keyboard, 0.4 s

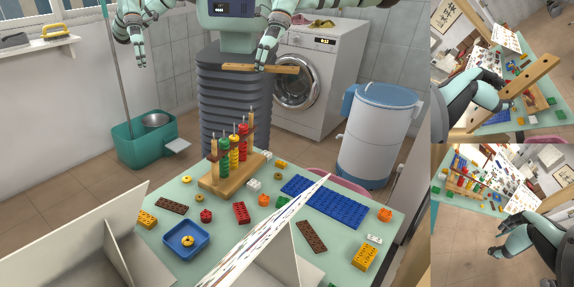R -259 308 985, 0 100 0, 17 0 -99, 42, tips 13 12 105, 20 66 105, 5 66 105. L 127 283 821, -12 99 6, 38 -1 92, 24, tips 13 -21 104, 20 -57 105, 6 -57 104. Base. Camera 1320, -1 55 83, 100 3 0

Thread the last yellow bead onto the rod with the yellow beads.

R> d1 x1 L> d1 x15 B 14 -25 4.1
